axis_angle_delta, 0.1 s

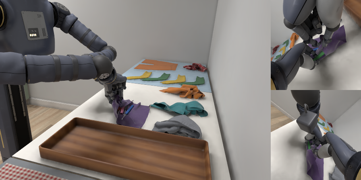R 494 -37 94, -1 27 -96, -4 96 27, 0, tips 16 41 123, 16 56 124, 7 45 63, -10 43 56, -22 42 51. L 479 23 32, 9 3 -100, -94 -34 -9, 0, tips 15 -38 123, 16 -56 124, 6 -44 64, -10 -41 57, -22 -41 52. Base. Camera 781 -744 401, -25 91 -34, 96 28 4

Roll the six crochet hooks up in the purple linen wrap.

right position: 0.2 -0.3 -0.3; thumb: 0.1 1.2 -0.5; index: 0.2 -1.3 -0.5; middle: 0.0 0.0 0.0; ring: 0.0 0.0 0.0; little: 0.0 0.0 0.0
left position: -0.2 0.5 0.0; rotation: 0.45 0.56 0.70 0.1; thumb: 0.4 -2.1 -0.9; index: 0.4 2.1 -1.0; middle: 0.0 -0.1 -0.1; ring: -0.1 -0.1 -0.1; little: 0.0 0.0 0.0
base: 0.0 0.0 0.0
